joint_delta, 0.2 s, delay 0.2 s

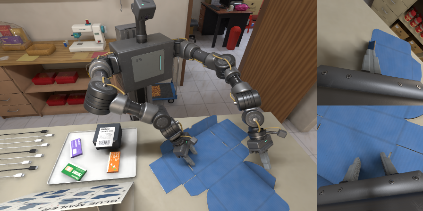R joints 104 17 -122 92 -32 -11 -53, 661 -50 858, 48 38 -79, 62 -79 0, 50. L joints 96 8 -116 41 -37 -2 -39, 865 165 916, 73 -10 -68, 6 -98 21, 0. Torso joints 629. Base. Camera 905 -375 1544, -64 36 -68, 50 87 -1

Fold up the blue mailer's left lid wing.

R494497497493500507495501 L441526573490592540537502 B500500500
